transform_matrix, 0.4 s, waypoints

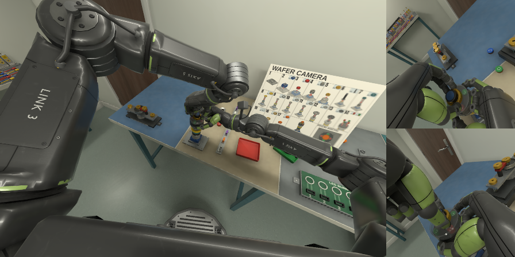R 466 26 148, -20 90 -39, 98 22 0, 34, tips 14 14 124, 14 82 125, 6 45 63, -10 43 56, -22 42 51. L 465 23 183, 0 3 -100, -51 -86 -3, 25, tips 17 -30 124, 24 -70 125, 6 -70 125, -10 -40 64, -21 -39 58. Base. Head 6 50. Camera 100 6 544, 63 7 -77, 10 -99 0
right matrix: -0.086 0.976 -0.201 0.466 0.383 0.218 0.898 0.026 0.920 0.000 -0.392 0.148; gripper: 0.034; thumb: 0.014 0.014 0.124; index: 0.014 0.082 0.125; middle: 0.006 0.045 0.063; ring: -0.010 0.043 0.056; little: -0.022 0.042 0.051
left matrix: 0.858 -0.513 0.005 0.465 -0.513 -0.858 0.027 0.023 -0.010 -0.026 -1.000 0.183; gripper: 0.025; thumb: 0.017 -0.030 0.124; index: 0.024 -0.070 0.125; middle: 0.006 -0.070 0.125; ring: -0.010 -0.040 0.064; little: -0.021 -0.039 0.058
base: 0.000 0.000 0.000
head: 0.101 0.880

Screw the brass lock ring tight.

right matrix: -0.082 0.976 -0.204 0.465 0.383 0.220 0.897 0.027 0.920 -0.004 -0.391 0.149; gripper: 0.019; thumb: 0.019 0.023 0.123; index: 0.015 0.071 0.125; middle: 0.006 0.045 0.064
left matrix: 0.489 -0.872 0.014 0.465 -0.872 -0.489 0.012 0.023 -0.003 -0.018 -1.000 0.184; gripper: 0.009; thumb: 0.017 -0.056 0.114; index: 0.022 -0.058 0.122; middle: 0.006 -0.055 0.120; ring: -0.009 -0.040 0.060; little: -0.021 -0.040 0.054
